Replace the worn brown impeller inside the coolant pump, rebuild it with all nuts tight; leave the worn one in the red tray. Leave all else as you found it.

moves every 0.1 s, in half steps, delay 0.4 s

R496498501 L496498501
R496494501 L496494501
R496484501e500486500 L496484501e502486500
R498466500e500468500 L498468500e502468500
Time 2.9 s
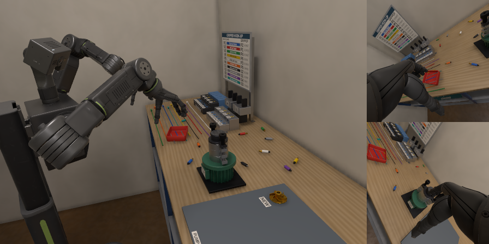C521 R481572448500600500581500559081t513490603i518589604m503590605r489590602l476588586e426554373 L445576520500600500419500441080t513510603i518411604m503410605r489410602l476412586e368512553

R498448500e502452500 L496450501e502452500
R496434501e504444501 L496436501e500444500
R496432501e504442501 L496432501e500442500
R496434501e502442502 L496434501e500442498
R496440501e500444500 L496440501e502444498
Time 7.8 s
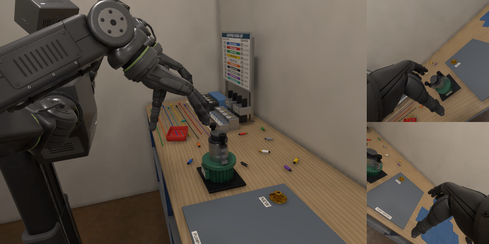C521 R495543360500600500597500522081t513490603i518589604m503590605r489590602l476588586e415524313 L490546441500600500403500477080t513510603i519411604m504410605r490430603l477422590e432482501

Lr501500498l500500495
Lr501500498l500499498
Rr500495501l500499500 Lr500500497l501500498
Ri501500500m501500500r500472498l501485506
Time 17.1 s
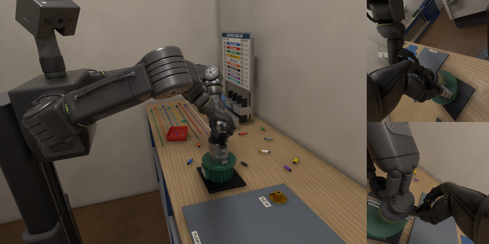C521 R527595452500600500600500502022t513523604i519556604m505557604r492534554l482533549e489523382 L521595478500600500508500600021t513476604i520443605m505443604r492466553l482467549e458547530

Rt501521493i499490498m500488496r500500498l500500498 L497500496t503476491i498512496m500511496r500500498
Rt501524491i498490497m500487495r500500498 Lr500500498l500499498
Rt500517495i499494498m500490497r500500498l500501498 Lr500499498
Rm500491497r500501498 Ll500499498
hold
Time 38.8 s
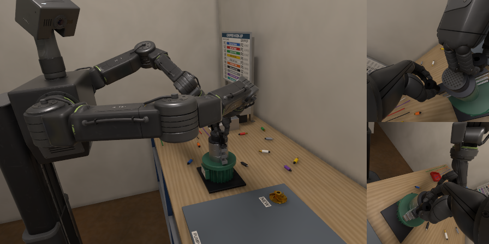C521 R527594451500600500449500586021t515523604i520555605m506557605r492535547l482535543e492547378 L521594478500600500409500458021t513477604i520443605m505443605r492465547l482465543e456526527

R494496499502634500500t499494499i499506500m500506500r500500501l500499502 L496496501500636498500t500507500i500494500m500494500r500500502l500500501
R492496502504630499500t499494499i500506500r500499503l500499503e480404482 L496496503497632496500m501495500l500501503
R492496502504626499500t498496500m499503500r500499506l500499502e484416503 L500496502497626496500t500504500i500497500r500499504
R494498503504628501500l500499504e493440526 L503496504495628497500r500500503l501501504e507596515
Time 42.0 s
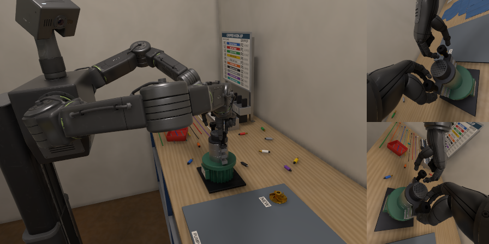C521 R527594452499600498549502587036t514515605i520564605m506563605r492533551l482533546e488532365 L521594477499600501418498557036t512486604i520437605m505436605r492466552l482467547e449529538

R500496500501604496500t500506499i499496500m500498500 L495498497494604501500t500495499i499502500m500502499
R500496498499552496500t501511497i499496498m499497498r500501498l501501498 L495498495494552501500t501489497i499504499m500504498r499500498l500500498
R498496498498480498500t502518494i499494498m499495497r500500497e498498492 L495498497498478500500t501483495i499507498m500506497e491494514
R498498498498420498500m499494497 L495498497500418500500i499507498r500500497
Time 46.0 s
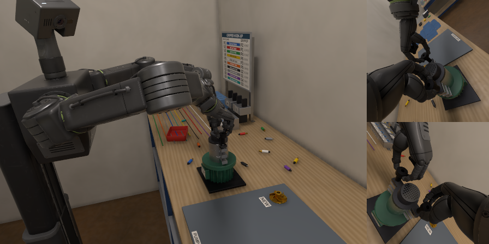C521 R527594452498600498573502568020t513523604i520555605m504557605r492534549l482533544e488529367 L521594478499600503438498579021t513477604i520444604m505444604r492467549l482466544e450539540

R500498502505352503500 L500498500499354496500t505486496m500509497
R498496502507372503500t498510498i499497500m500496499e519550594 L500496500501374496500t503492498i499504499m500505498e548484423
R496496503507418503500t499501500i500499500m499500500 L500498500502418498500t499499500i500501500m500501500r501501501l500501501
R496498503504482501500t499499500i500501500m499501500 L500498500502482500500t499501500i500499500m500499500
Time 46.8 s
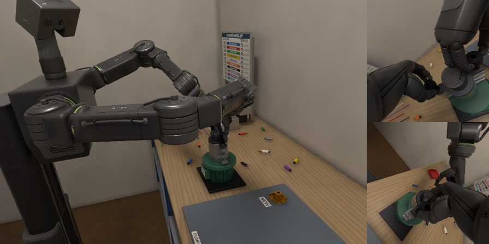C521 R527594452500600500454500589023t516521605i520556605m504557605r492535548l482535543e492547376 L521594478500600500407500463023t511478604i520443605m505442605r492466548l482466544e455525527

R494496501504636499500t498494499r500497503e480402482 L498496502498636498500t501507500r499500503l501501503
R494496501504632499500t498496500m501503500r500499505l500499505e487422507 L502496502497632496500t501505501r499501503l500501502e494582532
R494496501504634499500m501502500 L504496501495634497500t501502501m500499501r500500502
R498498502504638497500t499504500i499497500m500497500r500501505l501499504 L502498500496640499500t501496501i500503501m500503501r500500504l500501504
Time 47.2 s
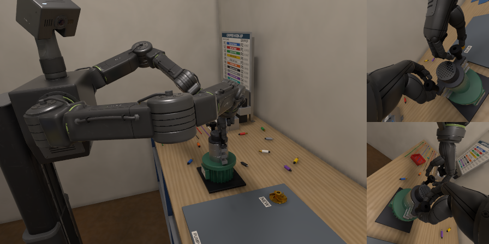C521 R528594452500600497517503599030t515518605i520560605m505560605r492535548l482534543e489539366 L520595477498600501403498525029t511481604i520439605m505438605r492466549l482466544e450527537

R500496502502644498500t500510500i499491500m500491500 L500498500494646499500t501490500i500508500m500509500
R502496502501636496500t500503500i500498500m500498500 L497498496494636499500i500509501
R500494500499594496500t500507499i500498499m500498499r500500499l500501500 L495498495494594499500t500494499i499502500m500503499
R498496498499538496500t501513497i499495499m500495498r500500497l500500498 L493498495496538501500t501489497i499504498m500504498r500500498l501499498
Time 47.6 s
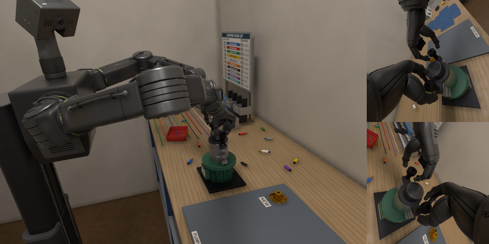C521 R527594452498600499580502561036t513515604i520563605m505563605r492534553l482533548e488528368 L521594478499600503447497585035t512485605i520437605m505437606r492467553l482467547e450541539

R496498499500466498500t502519495i499491498m500491498e498502480 L493498497498466500500t501482494i499508497m499506497e486490521
R497498496500410498500t502517495m500493498r500500498l501500498 L495498497500408502500r500500497
R497498496500374500500t502517495m500492498r500500498l501500498 L495496497500372500500m500507498l500500498
R499498496500360500500r500500498 L495496497498360500500r500500498e458426543
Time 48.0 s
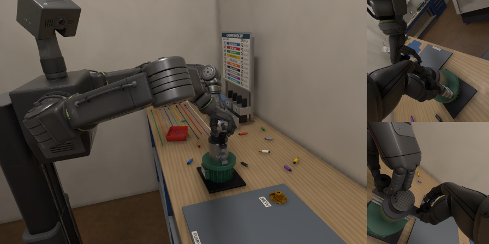C521 R527594452499600501600501508025t512521604i520558605m505558604r492534555l482533550e489527377 L522594478501600500502500600023t513479605i520442606m505444605r492466555l482468550e456548532

R500498498502360498500t500515495i499494499r500500498l500500498 L495496497496362499500r500500498l500500498
R502496498504366497500r500500498l500500498 L495496497496368499500t504484495r500500498l500500498
R504496499504366499500r500500498 L495496497498366498500
R504498499504362499500 L497496496498362498500r500500498l500499498e525448452
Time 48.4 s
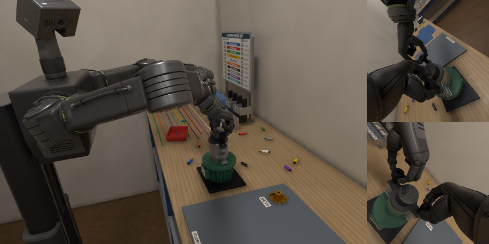C521 R527594452498600499580502560020t514524604i520555604m505557605r492534551l483533547e488529368 L521594478499600502447498585020t511477604i520443605m505444604r492466552l482467547e450541540

R502498500504356501500t498516495r499501498l500501499 L498496498499356496500
R500498500507354503500t496514496i500495499m500495498e522562593 L500496498501356496500t504487496e552478421
R498498502507390503500t498506498i500498499m500498499r500500499 L500496498501392496500t502495499i499503499m500503499
R498498502507440503500t499499500i499500500m500501500r501499501l500499501 L500496498502442498500t499500500i499500500m500499500r500500501l500501501
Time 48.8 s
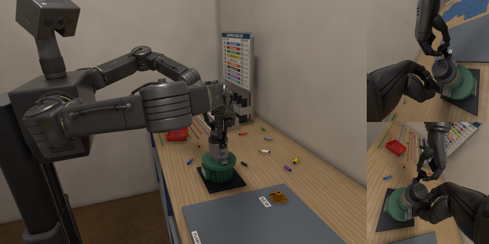C521 R527594452500600497526503596020t516523604i519554605m505556605r492534549l483533545e488536364 L521594478498600501406498535020t511476604i520443605m505444605r492467550l482467545e449531539

R498498502502514502500t499499500i499501500 L498498498502514498500t500501500i500499500
R498498502500576500500t498498500i500502500m500502500r500500501 L498498498500576500500t501501500i500498500m500498500e474506542
R496498501500618498500t498498500i500502500m500503500 L496498499500618500500t501501500i501497500m500498500
R494496499500636498500t499496500i500504500m500505500e478426431 L496498501500636500500t500504500i500495500m500495500
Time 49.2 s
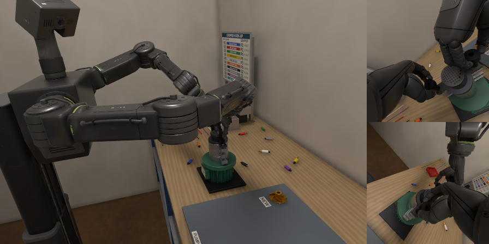C521 R527594452500600499457501590021t518522604i520555605m506556605r492534548l482534544e492546375 L521594478499600499406499465021t511477604i520443605m506443605r492467549l482466544e455527529

R494496499504638499500t498495500i500506500m500505500r500500502l500500502 L496496501497638496500t501507500m500495500r500500502l500500502
R494496501504632501500t498496500m500504500l500500503 L500496502497634496500t501506500r500501502l500500503
R494498501504630501500t497498500r499501504e491436516 L502496502495632497500t502503500i500499500r500499504e501588524
R496498503502636500500r499500503 L502496502495636497500r500499503l500500502
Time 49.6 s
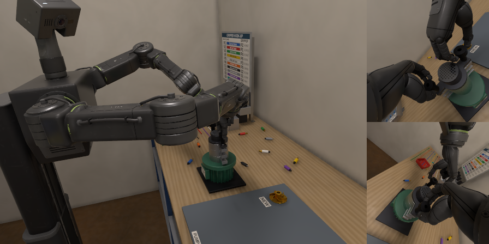C521 R528594452500600498495502600027t516519604i520558605m506559605r492534549l482533545e491544370 L521594477498600501400498504026t511479604i521440605m505440605r492467550l482467545e452527533

R498496502502642498500t499507500i500494500m500495500r500500504l500500503 L500498500496642499500t501493500i500505500m500506500r500499503l501500503
R502496502501646496500t499512500i500489500m500489500 L498498498494646499500t500488500i500511500m500511500
R502494500501622494500t500502500i500498500m500499500 L497498496494622499500t500497500i499501500m500501500e557538428
Rt500506499i500499500m499498500r500500499l501501499 L495498495t501492499i499503500m500503499r500500499l500500499
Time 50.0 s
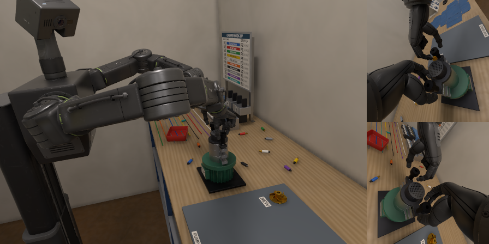C521 R527594452498600499564502576036t514515604i520564605m506563605r492534553l482533548e488530366 L521594478499600502430497571036t512485604i520437605m505436605r492467553l482467548e449534540

R498496498499508496500t502513496i499497498m499497498r500500497l501500498 L495498495498508500500t501486496i499505498m500505497r500500497l500500498
R496498499498440500500t502517495i499493498m500493498l501500498e497506462 L495498497500440500500t501483495i499508498m499507497
R498498498498392500500r500500497l500500498 L497498496502392500500t502482495i499508498m499507498r500500498l501500498
R497498496500366500500t501516496i500494499m500493498l500500498 L497496496500366500500r500500498l501500498e450434555
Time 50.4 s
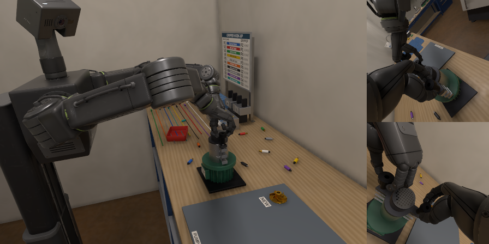C521 R527594452499600501600501508026t512520604i520558605m505559605r492534555l482533550e489527378 L521594478500600500501500600025t513479604i520442605m506441605r492466555l482467550e457547531

R499498496502360500500r500500498l500500498 L497496496498360498500r500500498
R502498498504364499500m500492498r500500498l501500498 L495496497496364499500r500500498l500500498
R504496499504366499500m500491497r500500498 L495498497496368499500r499500498l500500498e497398472
R504498499504364499500r500500498l500501498 L495498497498366498500
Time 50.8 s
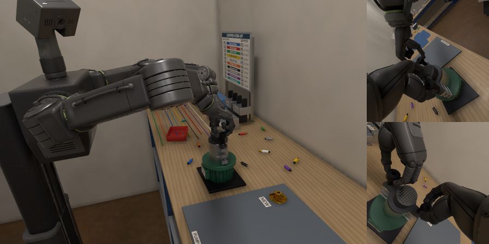C521 R527594452499600499591502542021t513523604i519556604m505557604r492534552l482533548e489527373 L521594478500600502467498594020t512477604i520444605m505444604r492466552l483467548e453545536

R502498500504358499500 L498498498500362498500r500499498l500500498
R500498500506354501500t497517494m500494498r499501498 L500498500502356498500e544468424
R498496502507366503500 L500498500501366496500t505485495i499509497m500508497l500499499
R498496502507406503500 L500498500502406498500
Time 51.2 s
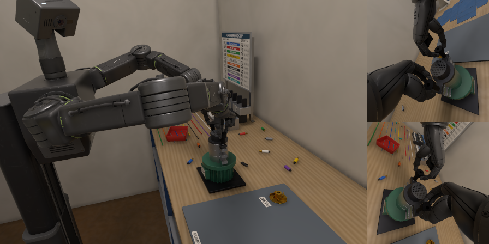C521 R527594452499600497537503593020t515523604i520555604m505556604r492534550l483533545e488534365 L521594478499600501410499545020t511477604i519443605m504444604r492466550l482467545e448530539

Rt495516495r500501499l500501499 Lr499499499
R497498505502480502500 L498498500502482500500
hold
Rt494516495r500501499 Lt505485495i499508498m501506498r500499499l500499499
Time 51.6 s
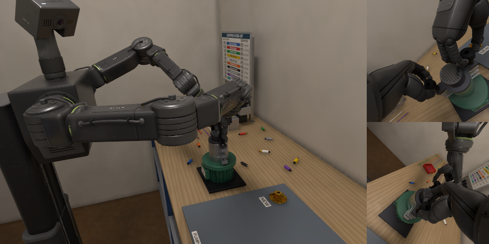C521 R527594451501600498462502593020t516524604i520556605m505556605r491534548l482534544e491546373 L521594478499600499404499470020t511476604i520443605m505443604r492465548l482466544e453522529

Rt495514495m500494498 Lt504487497i499507499m500505499
R499498504502502500500t498507498i499497499m500497499 L498498500500502500500t502494499i500503500m500502500
R499498504502506500500t501500500i500501500m500501500r500499500 L500498500500506500500t499500500i500500499m499500500r500501501l500501501
R499498504500538500500t501500500e497488472 L500498500500538500500t500501500i500499500m500499500e488500521
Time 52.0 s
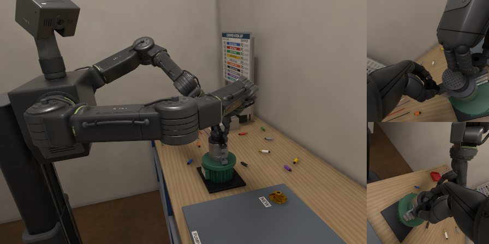C521 R527594451500600500450500586020t516523604i520555605m505556605r492535547l482535543e492548378 L521594478500600500409500458020t512476604i520443605m505444604r491464547l482466543e456522525

R498498502500580500500t500499500i500502500m500502500 L498498500500580500500t500501500i500498500
R496498501500616500500t499499500i500503500m500503500e485454422 L496498501500616500500t500501499i500498500m500498499e460512565
R496496501502632500500t499497500i500504500m500504500 L494498501500634500500t500503500i500496500m500496500
R494496501504632499500t498494499i500507500m500505500r500500503l500500502 L494498503500636498500t500507500i500496500m500494500r500501503l501501503
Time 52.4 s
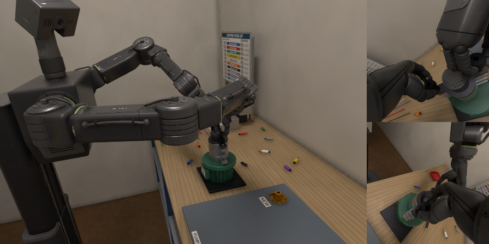C521 R527594452500600500455500589024t517521605i520556605m505557605r492535547l482535543e492548377 L521594478500600500407500463023t511478604i520442605m504442605r492465548l481466543e455522525

R494496501504628499500t498495500i500505501r500499503l500499503e482406489 L498496502497630496500t501506500m501496500
R494498501504626501500t498497500r500499506l501498504e490428512 L502496502497626496500m501498500e497596535
R496498501504630501500m500501500l500499504 L504496501495630497500r500499503l500500501
R498498502502638500500t499505500i500496500m500497501r500500505l500499504 L500498502496638499500t500495500i500503500m500503500r500500505l500500504
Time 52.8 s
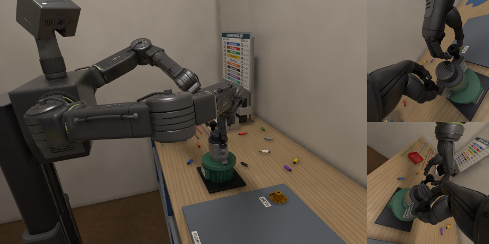C521 R528594452500600498512502599029t516518605i520560605m505560605r492535547l482535543e490541367 L521594477498600501402498520029t512481604i520439605m504439605r492465548l481466544e451523533

R500496502502644498500t499511500i500490499m500491500 L498500500496644501500t500489501i500509501m500508501
R500494502501634496500t499503500i499497499m500499500 L495498497494634501500t500489500i500511500m500511500e559560427
R500494500499590494500t500507499i499495499m500497499r500500499l501500499 L495498495494590501500t500496500i500502500m500502500
R498496498499530496500t501513497i499494499m500495498r500500497l501500498 L495498495496532501500t501491497i499503498m500502498r500500498l500500498
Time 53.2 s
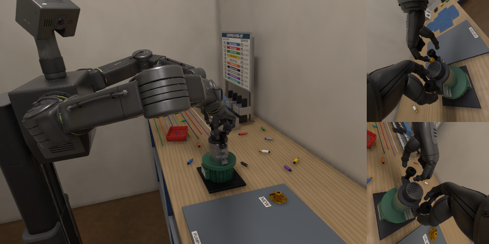C521 R527594452498600499574502567037t513514604i520564606m505563605r492534553l482533548e488529366 L521594478499600502440498580036t512485604i520437605m505436605r492466552l482467547e449535540

R498498498498460498500t502518495i499491498m500492497 L495498497500458500500t501484495i499505498m500503498l501500498
R497498496498406500500m500494498r500500498l501500498e494514436 L496498499502404500500t501483495i499506498m500505498r500500497e458468557
R497498496500372500500t502517495i499493498m500492498r500500498l500500498 L495498497500370500500t502482495i499508498m500507498l501500498
R497498496500360500500r500500498 L495496497498362498500r500500498e458412537
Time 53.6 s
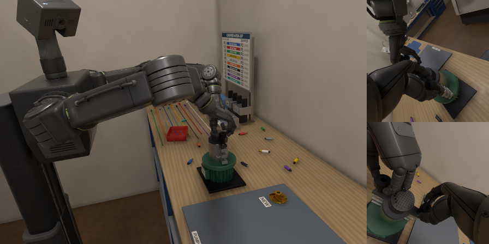C521 R527594452499600501600501508024t512521604i520557605m505558605r492534555l482533549e489526378 L521594478500600500502500600023t513479605i520443606m505444605r492466556l482467550e456547532

R500498498504362499500t500516495r500500498l500500498 L495496497496364499500r500500498l500500498
R502498498504366499500r500500498 L495498497496368499500m499507498r500500498l500500498e490420490
R504498497506366499500 L496498499498366498500t504483495r500500498
R502498500504360499500r500501498l500501498 L498498498500362498500
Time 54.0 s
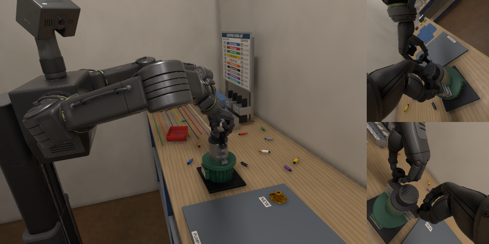C521 R527594452499600499584502554020t513524604i519555604m505557604r492534552l483533547e488528371 L521594478499600502454498589020t511477604i520444605m506444604r492466552l483467547e452543538

R502498500504356501500 L500498500501356496500t506484495m500509497r500500498l500499498
R500496502507358503500e521560596 L500496500501358496500e551476419
R498494502507392503500t496517495m500494498r499501499l500501499 L500494500501394496500
R498490502 L500490500t502484495i499510498r500499499l500499499
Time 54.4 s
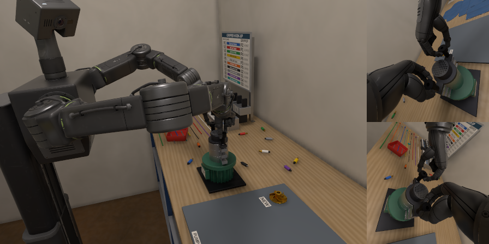C521 R527594452500600497515503599020t515523604i520555605m505556604r492534549l482533545e489540365 L521594478498600500403498523020t510476604i520443605m505443605r492466550l482467545e450528537

hold
Rt494516495r500501499l500501500 L496492501502492500500
hold
Lm500507497r499499499
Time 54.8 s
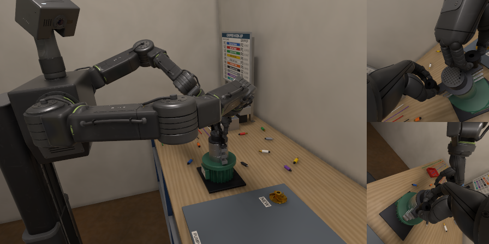C521 R527594451500600499455501589020t516523604i520555605m506556605r492535548l482534543e492546375 L521594478500600499407499463020t514476604i520443605m505444604r492466548l482466544e455525528

R499492504
hold
hold
hold
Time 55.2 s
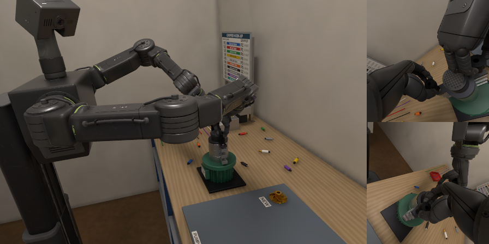C521 R527594451500600500450500587020t515523604i520555605m506556605r491536547l482535543e492547377 L521593477500600500409500458020t514476604i520443606m505444604r492465548l482465543e456524526

L497498505
Rt494516494m499493497 L497498507t500484495r500499500
hold
hold
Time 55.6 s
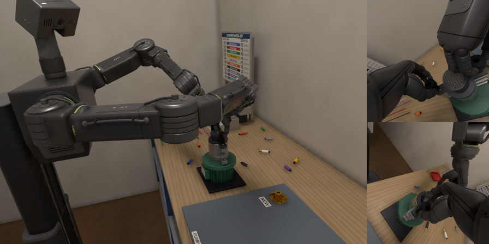C521 R527593451500600500450500587020t515523604i520555605m506556605r491536547l482535543e492547378 L521593477500600500409500458020t514476604i520443606m505444604r491465547l482465543e456524526

hold
R499496506 L498490502
R499500506 L497480505
L490472520
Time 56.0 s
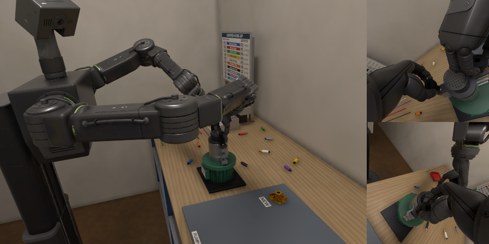C521 R527593451500600500450500587021t513523604i520555605m505557605r491536547l482535543e492547378 L521593478500600500409500458020t513476604i520443606m505444604r491464547l482465543e456524526

L481474540500502500500e473484530
L471488569500504500500e456490556
Rt496512497i500495499m500495498 L461510591500506500500e445502572
Rt499504499i500498500m500498500 L458548598498506500500e446524576
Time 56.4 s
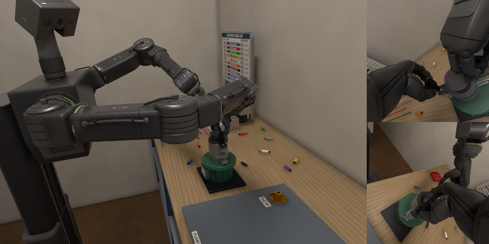C521 R527594451500600500450500587020t513523604i520555605m505556605r491536547l482535543e492547378 L521591478500600500409500458020t513476604i520443606m506444604r491464547l482465543e455523526

R499498506500510500500t500499500i500501500m500501500 L459582592498506500500
R501498504500550500500t500499500i499502500 L466612574498506500500
R500500502500594500500t499499500i499503500m500503500e488470431 L472626556500506500500
R498498498500626500500t498500499i500503500m500503500 L477634539500506500500
